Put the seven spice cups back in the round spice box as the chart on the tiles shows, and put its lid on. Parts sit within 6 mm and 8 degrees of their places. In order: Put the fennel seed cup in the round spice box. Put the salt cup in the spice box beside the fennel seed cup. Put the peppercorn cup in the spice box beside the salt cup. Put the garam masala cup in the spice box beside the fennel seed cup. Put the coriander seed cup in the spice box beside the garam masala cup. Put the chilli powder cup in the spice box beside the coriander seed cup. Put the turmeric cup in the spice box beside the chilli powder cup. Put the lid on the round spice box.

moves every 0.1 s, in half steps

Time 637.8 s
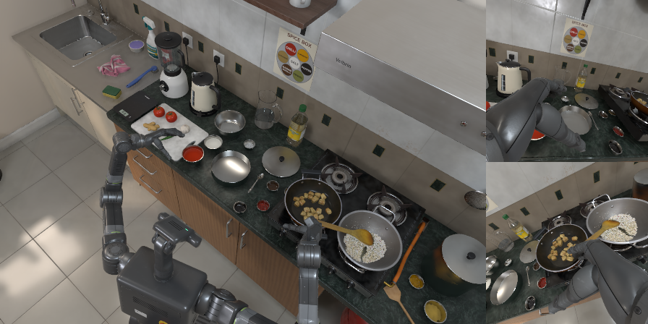C553 R568788399458560568591522536096t515488623i521606624m504606625r487607622l472604602e562801293 L442795491581556480460527413096t515512623i521394624m504394625r487393622l472396602e368846453

R498498498 L498498498
L485508491498496502500
L464522479498488504500
L442536467495480508500
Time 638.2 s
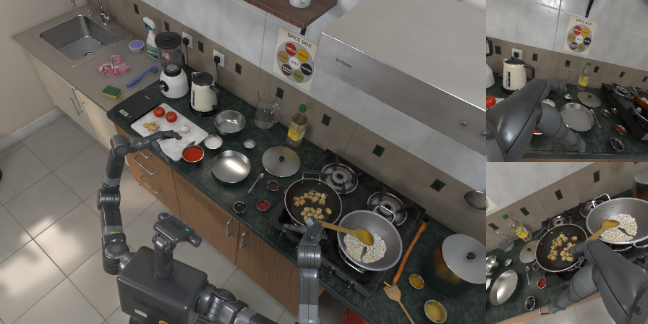C553 R569789399458560568590522536096t515488623i521606624m504606625r487607622l472604602e562801293 L438799489580557484464525410096t515512623i521394624m504394625r487393622l472396602e365847452

L433546458493474509500
L433550454489470511500
L440550453489468511500
L446548453487468511500
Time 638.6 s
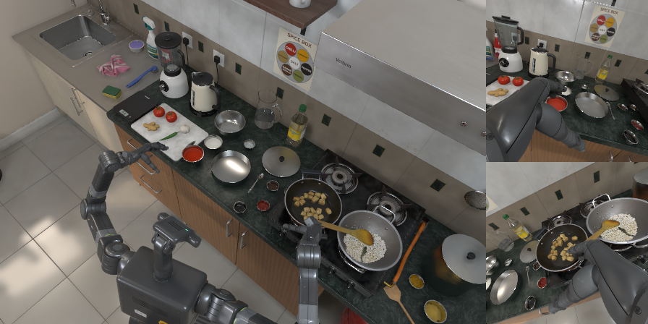C553 R568788399458560568590522537096t515488623i521606624m504606625r487607622l472604602e562802293 L425809481578562497483517403096t515512623i521394624m504394625r487393622l472396602e349852442

L450548454487468511500
L450548452487468511500
L452550448487468509500
L452552446485468509500e462516455
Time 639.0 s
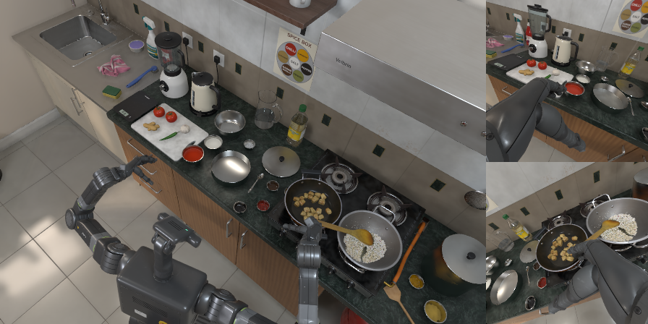C553 R568788399458560568590522537096t515488623i521606624m504606625r487607622l472604602e562801293 L415819471574567509505508400096t515512623i521394624m504394625r487393622l472396602e337853431

L453556442485470507500
L456552444488474505500e481530460
L468544453492482505500e479522462
L480526470494490503500e484508475
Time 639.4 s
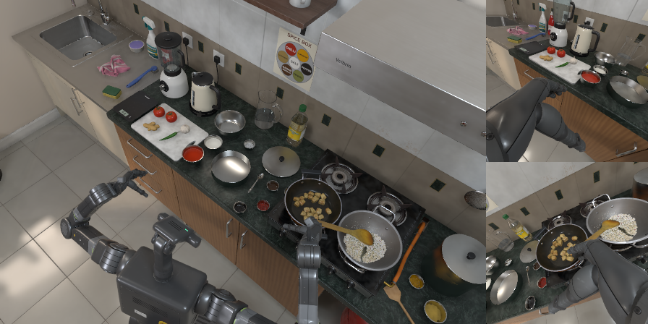C553 R568788399458560568590522537096t515488623i521606624m504606625r487607622l472604602e562801293 L408829462570570516521501402096t515512623i521394624m504394625r487393622l472396602e332859423

Le491502487
hold
hold
L500500500
hold
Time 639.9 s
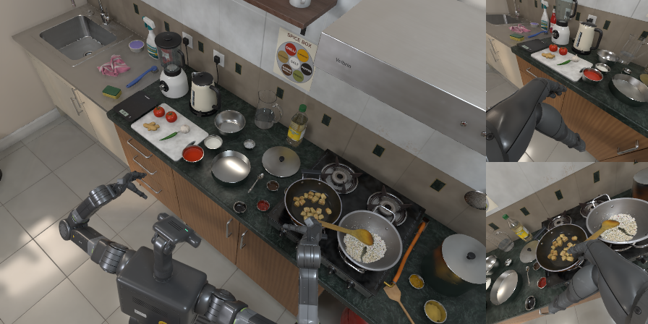C553 R568788399458560568591522536096t515488623i521606624m504606625r487607622l472604602e562801293 L407830461569571515522500402096t515512623i521394624m504394625r487393622l472396602e331859422

Ri499500500m500491500r500498500
Ri497500500m500470494r500475500l501490505
Ri495500500m501448474r501445484l504460505
Ri495500500m502451454r502442458l507438483
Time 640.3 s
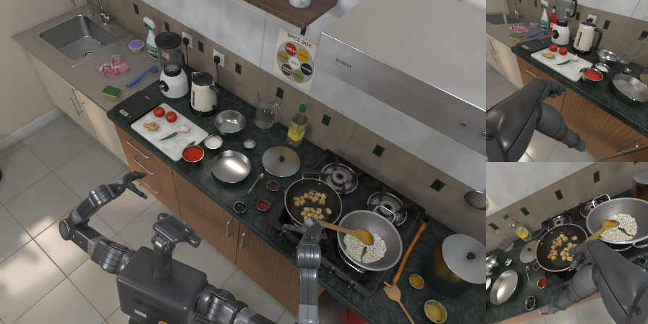C553 R568788399458560568591522536079t515488623i517605624m505560608r488561613l475574609e562801293 L407830461569571515522500402096t515512623i521394624m504394625r487393622l472396602e331859422

Rm502473459r502465448l506451456
Rm501492477r501489468l503479457
Rl500499478
Rr501500498l500500495
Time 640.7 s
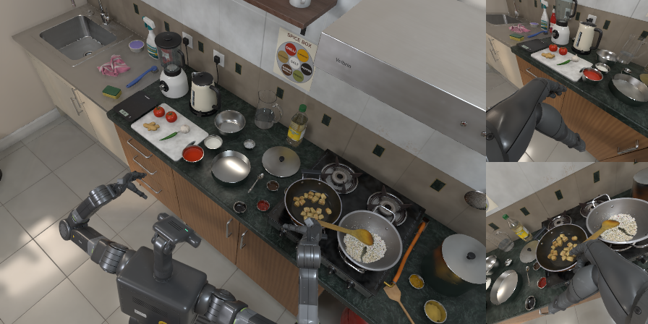C553 R568788399458560568591522536072t515488623i515605624m506544575r490540570l479538563e562801293 L407830461569571515522500402096t515512623i521394624m504394625r487393622l472396602e331859422

Rr501500498l500500498
R498498502r500500498
R496496506502498500500r500501497l500501497
R493494511506498502500
R488492519510496505500r500500498
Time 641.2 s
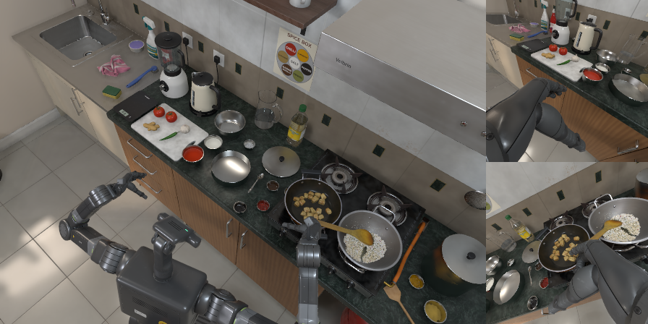C553 R567788400457558569590522538072t515488623i515605624m506544575r490540567l478539560e562801294 L407830461569571515522500402096t515512623i521394624m504394625r487393622l472396602e331859422

R484490527511494507500
R479488530513494509500e503498508
R477486536517492511500e503498508
R473484540521492512500e505500508
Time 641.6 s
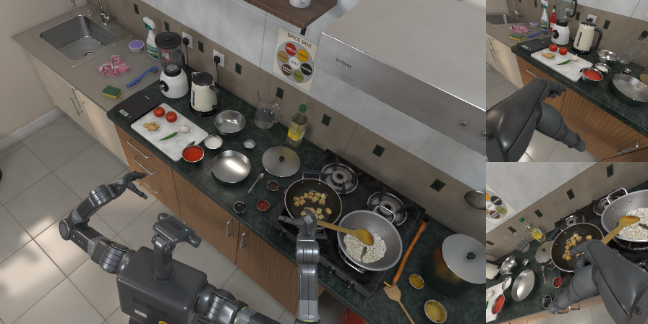C553 R563785407450548572586524545072t515488623i515605624m506544575r490540566l478539560e563801295 L407830461569571515522500402096t515512623i521394624m504394625r487393622l472396602e331859422

R470480544523490514500e507500513
R468476544525490518500e509500515
R466474545528490522500e511502517
R464470547530488527500e511504517
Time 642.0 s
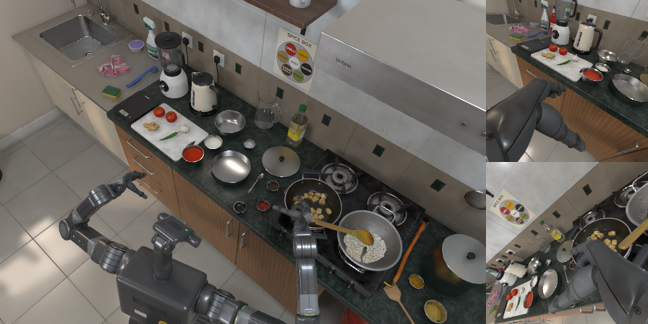C553 R556780417440528575580525555072t515488623i515605624m506544575r490540566l478539560e564801298 L407830461569571515522500402096t515512623i521394624m504394625r487393622l472396602e331859422

R464470545532488529500e510504519
R466466543533490533500
R469460538535490537500
R475460534537490541500
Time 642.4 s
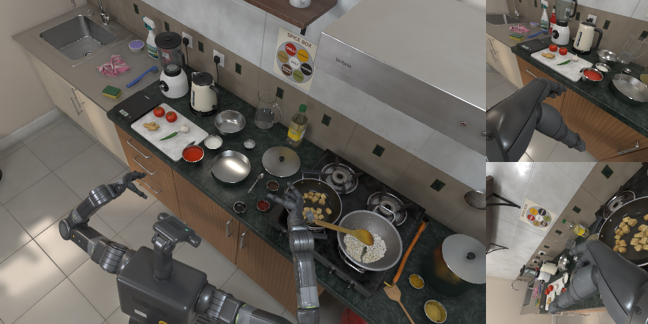C553 R549772425431495572568529567072t515488623i515605624m506544575r490540566l478539560e566801302 L407830461569571515522500402096t515512623i521394624m504394625r487393622l472396602e331859422

R482458529536490545500
R490456523538492547500
R501458516538494549500
R513460511540496555500
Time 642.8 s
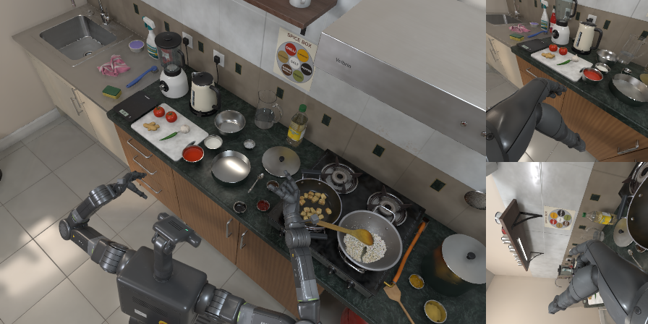C553 R548762430436455562555531578072t515488623i515605624m506544575r490540566l478539560e569803307 L407830461569571515522500402096t515512623i521394624m504394625r487393622l472396602e331859422

R524462502539496561500
R529460492538494569500
R530456478539486581500e508508519
R525452466539474585500e507506517 L498498498
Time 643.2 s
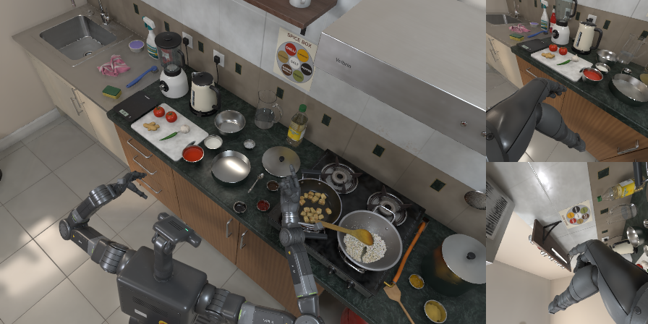C553 R555752427467415541532531589072t515488623i515605624m506544575r490540566l478539560e571805311 L407830461569571515522500402096t515512623i521394624m504394625r487393622l472396602e331859422

R522448456539464583500e505506510
R523440442542458580500e503506506
R534428423550454578500e504512500
R553414396560452577500e504518494
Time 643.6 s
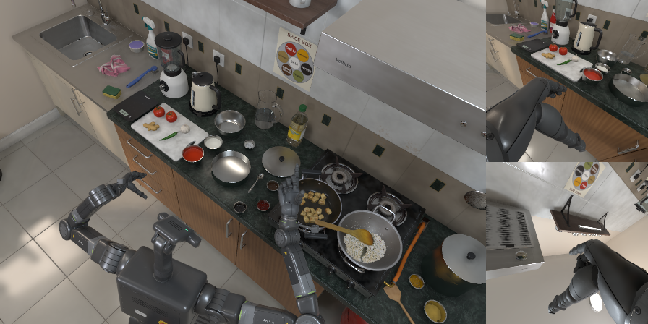C553 R563739413513401508492507599072t515488623i515605624m506544575r490540566l478539560e572806312 L407830461569571515522500402096t515512623i521394624m504394625r487393622l472396602e331859422

R574400358578452575500e505524492
R576396330589464559500e504520496
R550412332585488537500e505512506
R514434359569514516500e505496516
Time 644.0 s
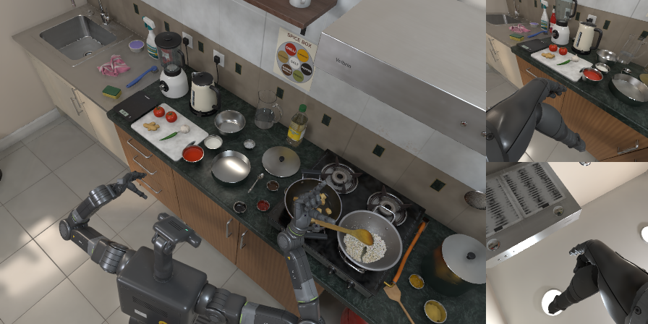C553 R577722380548421462480448583072t515488623i515605624m506544575r490540566l478539560e573810311 L407830461569571515522500402096t515512623i521394624m504394625r487393622l472396602e331859422

R487454387556530507500e504486526
R478468402548536506500e504484530
R477484410543534510500e503486534
R483494414543530514500e503486532
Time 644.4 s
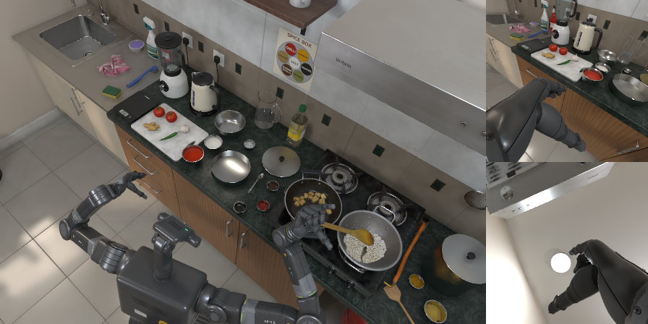C553 R573717358540442429501423564072t515488623i515605624m506544575r490540566l478539560e574808317 L407830461569571515522500402096t515512623i521394624m504394625r487393622l472396602e331859422

R488506421543526520500e503488532
R494516427540524521500e503492532
R497526436536520525500e506500531
R503532442534516527500e506502529
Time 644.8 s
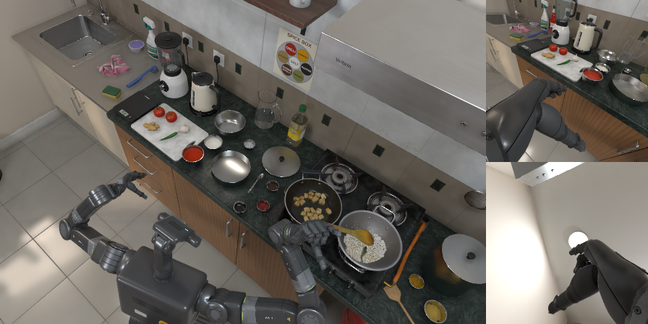C553 R572722344535469412522411540072t515488623i515605624m506544575r490540566l478539560e574807323 L407830461569571515522500402096t515512623i521394624m504394625r487393622l472396602e331859422

R504536450532512527500e504500530
R507540458530510527500e504502528
R509540465528508526500e504504526
R510540471524508526500e504506524
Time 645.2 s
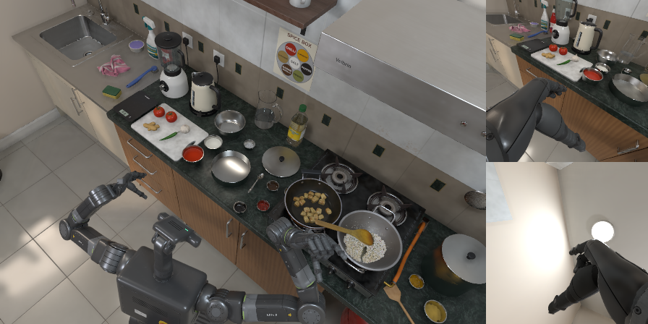C553 R574732335532494406541411520072t515488623i515605624m506544575r490540566l478539560e575807328 L407830461569571515522500402096t515512623i521394624m504394625r487393622l472396602e331859422

R508538475522506524500e504508522
R508536479518504522500e503506518
R507532483516502519500e501502514
R507528487513500517500e501504512
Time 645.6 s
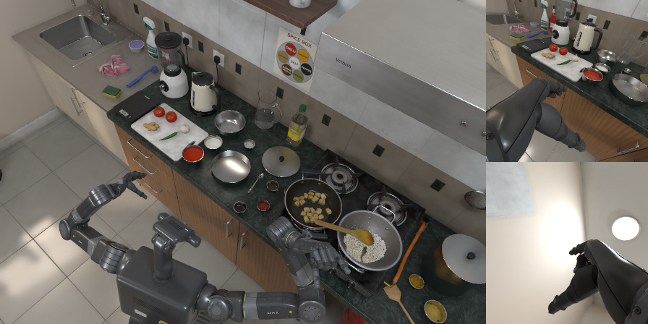C553 R575740331530510405554416508072t515488623i515605624m506544575r490540566l478539560e576809332 L407830461569571515522500402096t515512623i521394624m504394625r487393622l472396602e331859422

R505522490511500515500e501502512
R504518494507500511500e501504510
R502510496505500506500
R500506496
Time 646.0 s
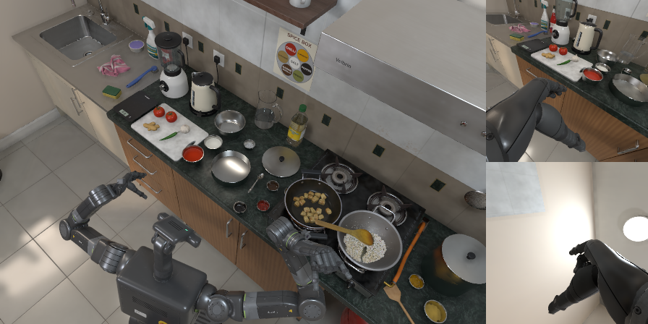C553 R576743331529516406559420504072t515488623i515605624m506544575r490540566l478539560e576809334 L407830461569571515522500402096t515512623i521394624m504394625r487393622l472396602e331859422

R498500496502500502500
hold
hold
hold
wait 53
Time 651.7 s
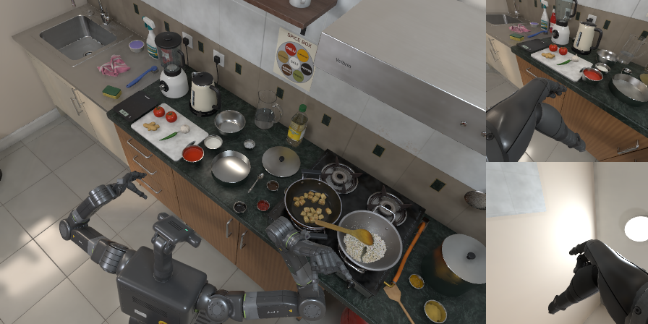C553 R576743330529517406560420504072t515488623i515605624m506544575r490540566l478539560e576809334 L407830461569571515522500402096t515512623i521394624m504394625r487393622l472396602e331859422

R513498493504488496500
R527500488507476493500
R539504485511468491500
R541508487511464491500
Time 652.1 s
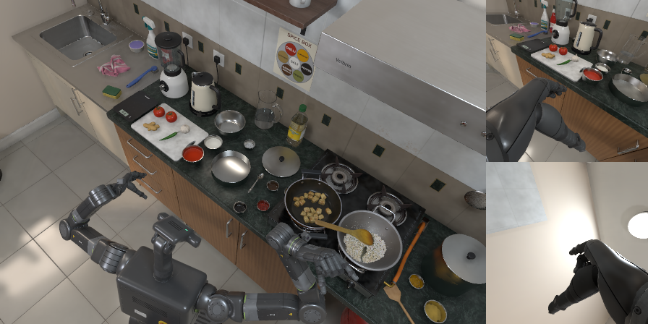C553 R583744329544520413555417509072t515488623i515605624m506544575r490540566l478539560e576811331 L407830461569571515522500402096t515512623i521394624m504394625r487393622l472396602e331859422

R541514491513462493500
R536518497514462497500
R534524501516464499500e497514460
R532530503518464501500e496516450
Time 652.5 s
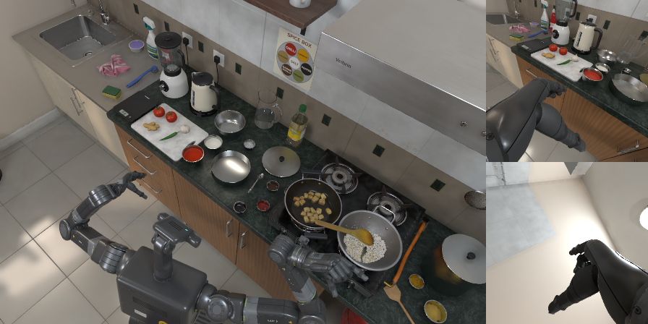C553 R591749330565527429550415514072t515488623i515605624m506544575r490540566l478539560e577814324 L407830461569571515522500402096t515512623i521394624m504394625r487393622l472396602e331859422

R530536504520464504500e494516451
R527538508520464506500e495520459
R525542512519466510500
R521544514519468510500
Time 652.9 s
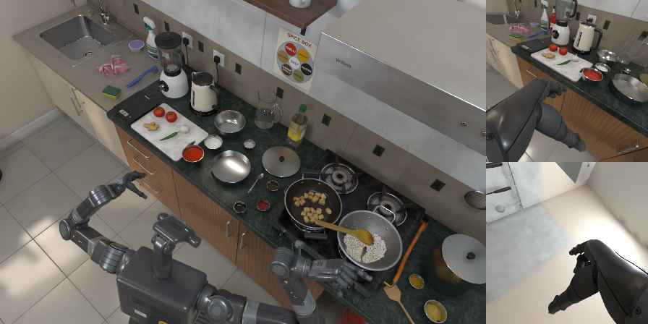C553 R597758332578538451551415515072t515488623i515605624m506544575r490540566l478539560e576819315 L407830461569571515522500402096t515512623i521394624m504394625r487393622l472396602e331859422

R511534511515476507500e491516463
R505524508511482507500e489508467
R503518506509486507500e490504477
R505520508509488507500e493510483
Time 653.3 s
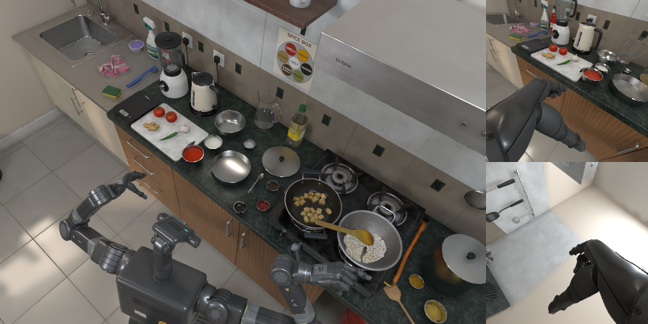C553 R599764335582546465553416514072t515488623i515605624m506544575r490540566l478539560e574821308 L407830461569571515522500402096t515512623i521394624m504394625r487393622l472396602e331859422

R505520510510488505500
R503528514511484509500
R503542518517478513500
R500548520521474516500
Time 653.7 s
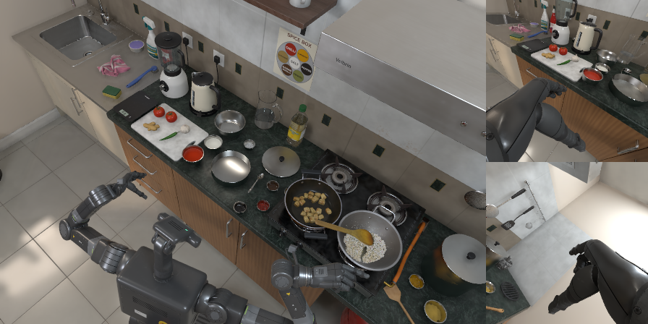C553 R600771339582554479557419513072t515488623i515605624m506544575r490540566l478539560e573824306 L407830461569571515522500402096t515512623i521394624m504394625r487393622l472396602e331859422

R498546520519476516500
R497528514513484511500
hold
hold
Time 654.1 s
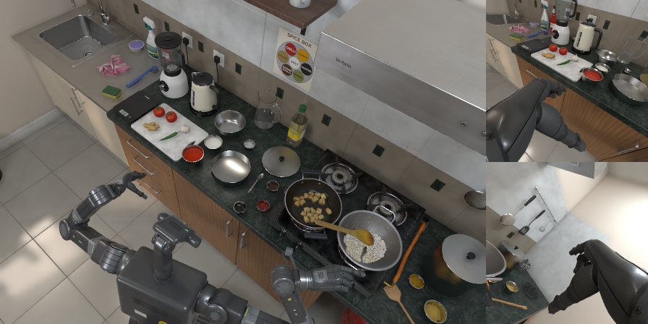C553 R599776341579560491561422513072t515488623i515605624m506544575r490540566l478539560e573828303 L407830461569571515522500402096t515512623i521394624m504394625r487393622l472396602e331859422

R500498500
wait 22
Li499500500m500504500
Li498500500m500524497r500516501l500505502
Li496500500m501550480r500543492l502529507
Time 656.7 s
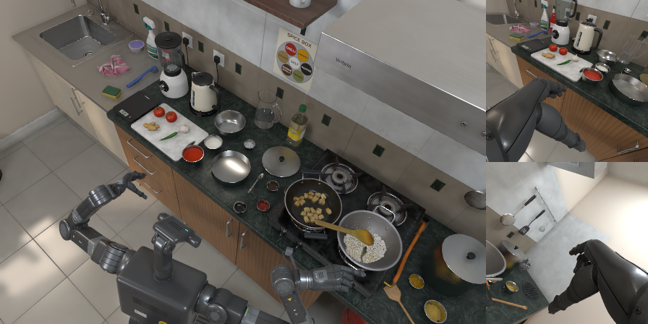C553 R600776341579560491561422513072t515488623i515605624m506544575r490540566l478539560e573828303 L407830461569571515522500402096t515512623i520394624m504403625r487398622l472397603e331859422

Li495500500m502553457r502561465l506557491
Lm502532458r503546448l507557463
Lm501511476l504530455
Lm500503492r501503482l500506469
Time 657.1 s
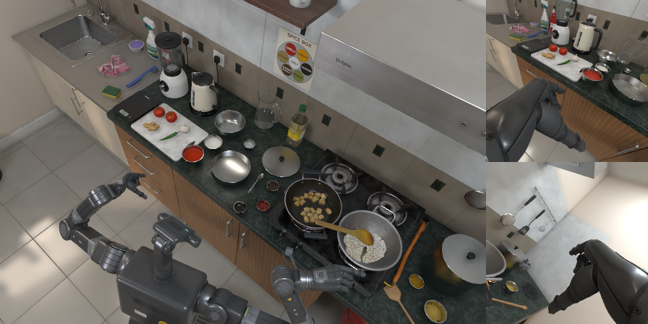C553 R600776341579560491561422513072t515488623i515605624m506544575r490540566l478539560e573828303 L407830461569571515522500402071t515512623i515396624m506456580r490461573l479462572e331859422

Lm500501495l500500491
Lr500499496l501499496
R498504502502496502500 L503504512t500495501i500505501
R495516508507490507500 L509516537500496500500t500490501i500510501l500499498
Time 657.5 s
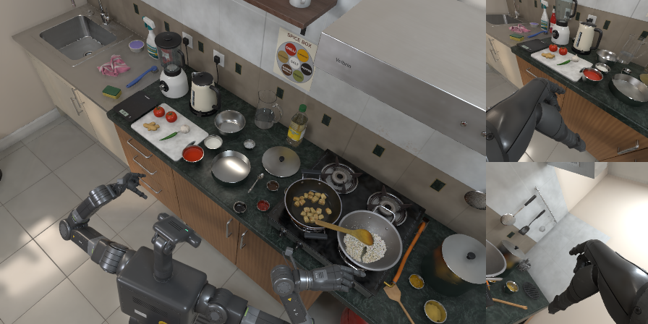C553 R599777342579561492561422513072t515488623i515605624m506544575r490540566l478539560e573828303 L407830461569571515522500402068t515511623i515399625m506457575r490460567l479461560e331859422

R491532515513484513500 L515520565500492500500t500488501i500511500
R486546523519480518500 L515512591500490500500t500494500i500507499
R484552527520476522500 L509490605502488498500t500495500i500501499e504456526
R480554528522476524500 L497464606502486498500t500496500i500502500m500500499e515452541
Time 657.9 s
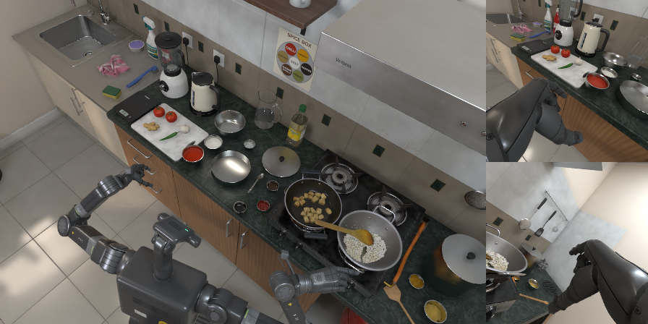C553 R597786346572569510568427513072t515488623i515605624m506544575r490540566l478539560e571833300 L410833478568571519527499404052t515500624i515410625m506457575r490460566l479461560e331854424

R476554528522476526500 L486442597502484498500t500491501i500508501m500500498r500500498l500500498e530458553
R471554530522476528500 L475426590502484500500t500498500i500501500m500500499r500500499l501500500
R469552530520476528500 L466418577502482500500i500498500m500500501r500500501
R465550531518476528500 L456412569502480498500m500500501r500500501l500500501
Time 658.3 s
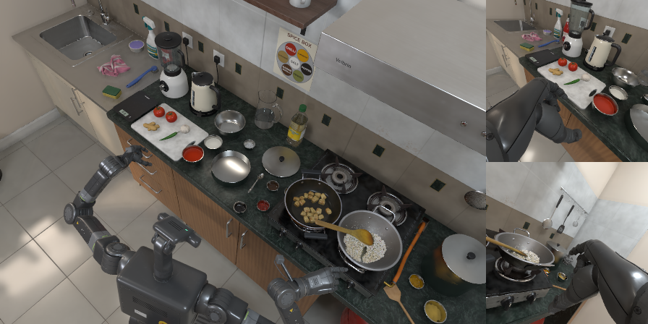C553 R591797353555577531578439515072t515488623i515605624m506544575r490540566l478539560e570839298 L405820497566570527537500407046t515495625i515412626m506457574r490460566l479461559e338846435

R461548531518478528500 L445414556500478498500
R458546529518478530500 L434416545500476498500
R454546528517478532500 L423422534502474500500
R450542528515478531500 L412432521502472500500
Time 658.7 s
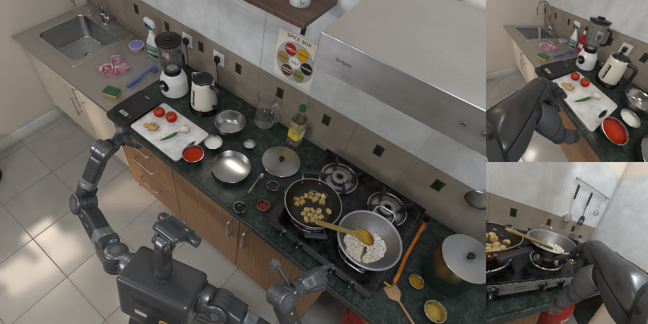C553 R582807360533581548586453521072t515488623i515605624m506544575r490540566l478539560e568845296 L393803507561570537552500414047t515496624i515411626m506457574r490460566l479461560e343837441

R445542530514478531500 L401444506502470500500
R446538528514478531500 L392464491502470498500
R442536525512476531500 L389484479502470500500
R438534523512476531500 L388504467500470500500
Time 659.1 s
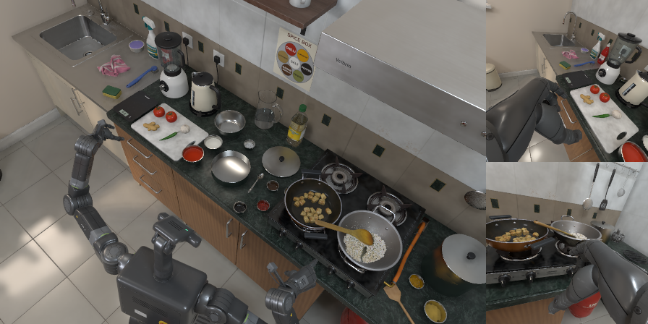C553 R570816367507581558590470531072t515488623i515605624m506544575r490540566l478539560e566851296 L372796507553569549568500427047t515496624i515411626m506457574r490460566l479461560e338832437

R440530519510478529500 L401516462500474500500
R451524516506482525500 L421522465500480500500e434500422
R457518513504484520500 L436522469500486500500e428480400
R461516511503486518500 L446522470500488500500e423444367
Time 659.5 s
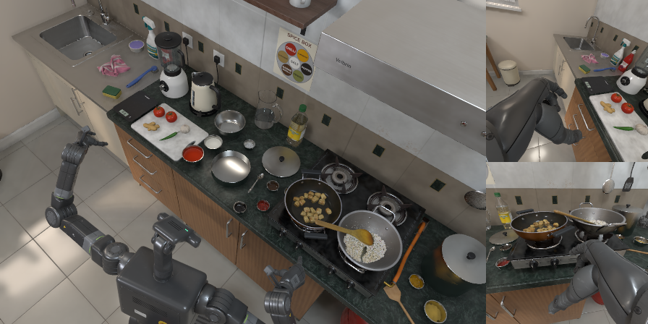C553 R558821371485577562590484541072t515488623i515605624m506544575r490540566l478539560e565855296 L354800501545569556578500438047t515496624i515411626m506457574r490460566l479461560e325832422

R459516509502486520500 L447524466502488500500e429410338
R457516507502486520500 L445532463500488500500e451416343
R457516507502486520500 L441538459500486500500e473444367
R463514507501486516500 L433550456500486500500
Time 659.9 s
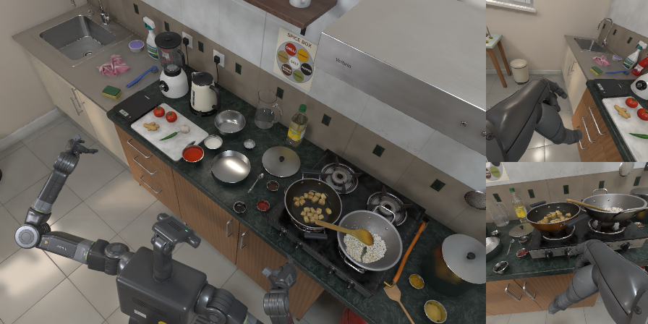C553 R549824372469573561587495550072t515488623i515605624m506544575r490540566l478539560e564858296 L343806494540569561583501445047t515496624i515411626m506457574r490460566l479461560e314817392

R471510506501490512500 L426562450500484500500
R486504503499494508500 L422566445500484498500
R496500502 L428566446500486500500
L443556455500488500500
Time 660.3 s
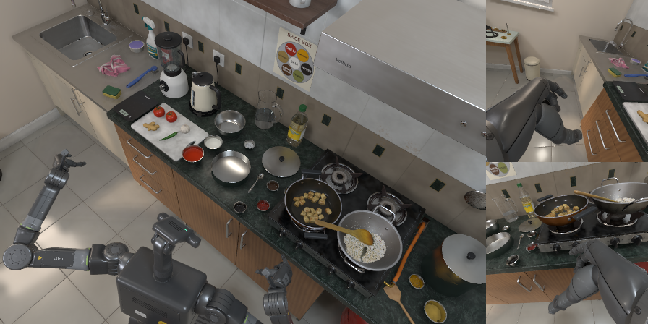C553 R545825373462571559584500554072t515488623i515605624m506544575r490540566l478539560e563859296 L328819483533568565589500454047t515496624i515411626m506457574r490460566l479461560e314815370

L460542469498492500500
L476528480498494500500
L481520486
L491510493
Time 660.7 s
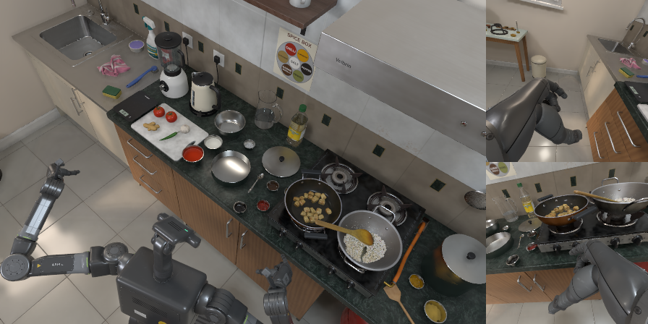C553 R545825373462571559584501554072t515488623i515605624m506544575r490540566l478539560e564859296 L321826478531569566591500458047t515496624i515411626m506457574r490460566l479461560e315816361

hold
L502500502
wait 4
R504500504 L502498502
L502498504
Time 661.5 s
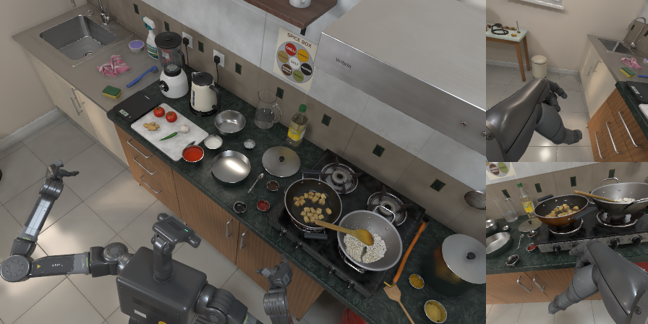C553 R545825373462571559584500554072t515488623i515605624m506544575r490540566l478539560e564859296 L320827478531569566591500458047t515496624i515411626m506457574r490460566l479461560e315816361

R502502504
hold
R502500502
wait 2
B500502499
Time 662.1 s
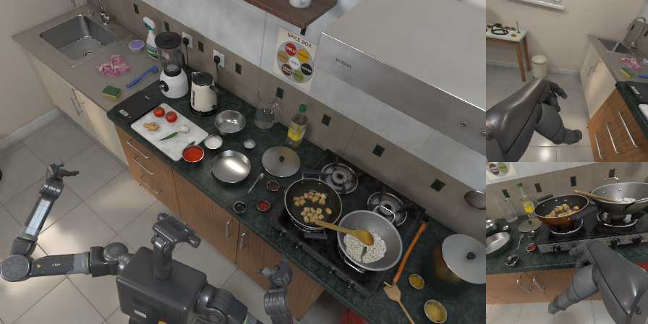C553 R545825373462571559584500554072t515488623i515605624m506544575r490540566l478539560e563859296 L320827478531569566591500458047t515496624i515411626m506457574r490460566l479461560e315816361

B499505497
B499510493
B498514490
B498519487
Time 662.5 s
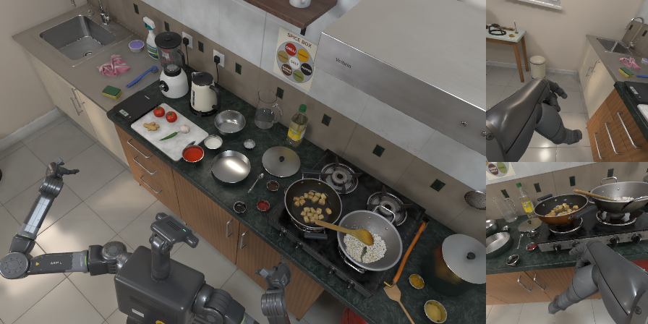C553 R543826372463571560585501553072t515488623i515605624m506544575r490540566l478539560e559859295 L320826481532569565590500456047t515496624i515411626m506457574r490460566l479461560e312816364

B497523484
B497528481
B496532479
L500500502 B496536476
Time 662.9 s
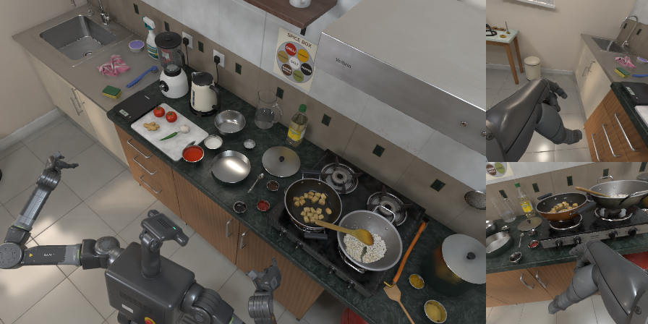C553 R533826370466571562588501548072t515488623i515605624m506544575r490540566l478539560e546859291 L317826490535569564588500452047t515496624i515411626m506457574r490460566l479461560e302816374

B496539473
B495544470
B495548468
B495552465
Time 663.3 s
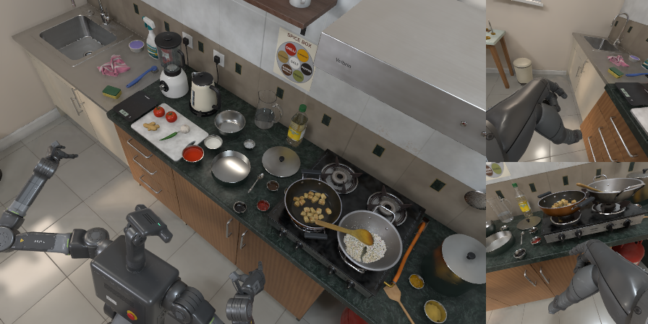C553 R519826367471571564591501540072t515488623i515605624m506544575r490540566l478539560e525859288 L313826505540569561583500445047t515496624i515411626m506457574r490460566l479461560e289816390

R498498504500500498500 B495555463
B494558461
B494561459
B494563457
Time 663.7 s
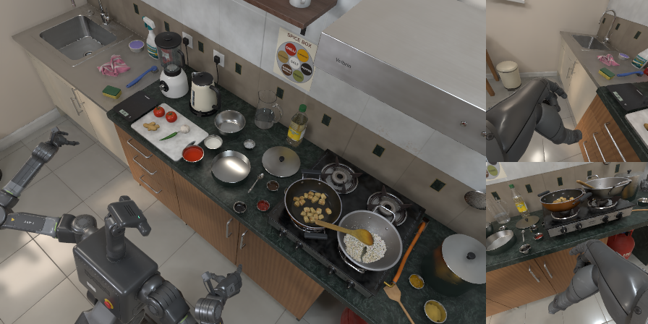C553 R499826365479571567595500530072t515488623i515605624m506544575r490540566l478539560e496859286 L310826525547569556576500436047t515496624i515411626m506457574r490460566l479461560e273816415

B494565455
B493568453
B493571452
B493573451
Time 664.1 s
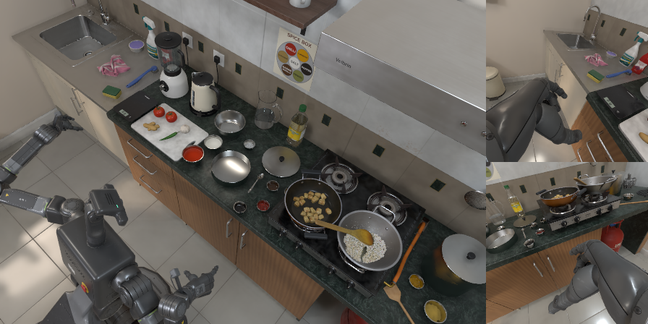C553 R475826366488571569599500517072t515488623i515605624m506544575r490540566l478539560e462859287 L309826549554569549567500426047t515496624i515411626m506457574r490460566l479461560e258816445

B494575450
B494576448
B494576449
B493578447
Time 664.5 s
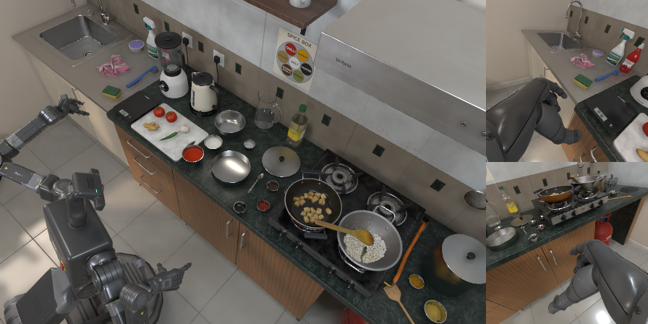C553 R449825370499571570600500502072t515488623i515605624m506544575r490540566l478539560e424859295 L312826577560569540555500417047t515496624i515411626m506457574r490460566l479461560e246816481

B493579447
B493579446
B493579446
B493578447
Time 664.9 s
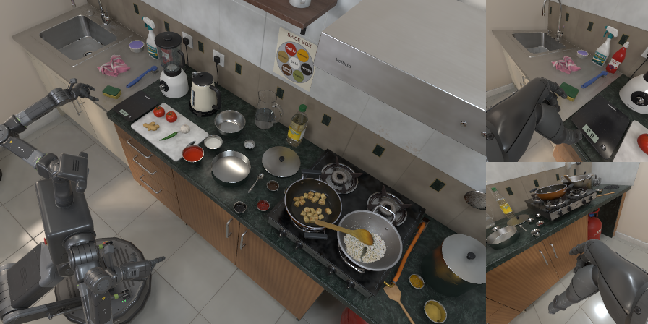C553 R423825379510571570599499487072t515488623i515605624m506544575r490540566l478539560e387859308 L319827604566569530542500409047t515496624i515411626m506457574r490460566l479461560e240816519

B493578447
B494578447
B494576449
B493576449
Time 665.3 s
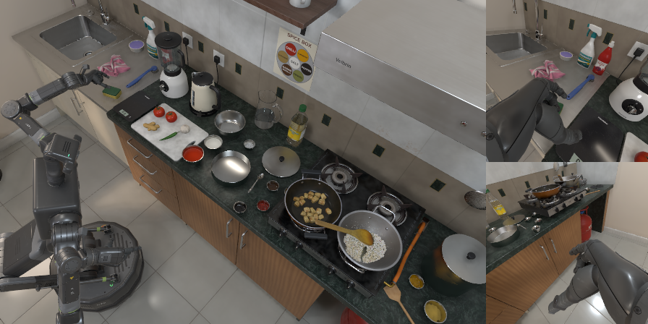C553 R399825391520571567596500472072t515488623i515605624m506544575r490540566l478539560e352859327 L331826630570569520528500404047t515496624i515411626m506457574r490460566l479461560e239816558

B493574450
B494572451
B494569454
B494567455
